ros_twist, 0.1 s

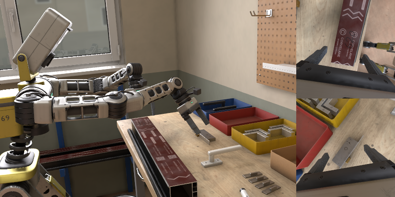R 702 -200 49, 42 -39 -82, -68 -73 0, 110. L 479 -34 87, -2 -33 -94, -100 4 0, 110. Camera 216 -1276 476, 23 94 -24, 96 -25 -7

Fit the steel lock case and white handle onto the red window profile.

right_twist: {linear: {x: 0.019, y: -0.026, z: -0.098}, angular: {x: 0.00, y: 0.00, z: 0.00}}
right_gripper: {position: 0.110}
left_twist: {linear: {x: 0.002, y: -0.036, z: -0.081}, angular: {x: 0.00, y: 0.00, z: 0.00}}
left_gripper: {position: 0.110}
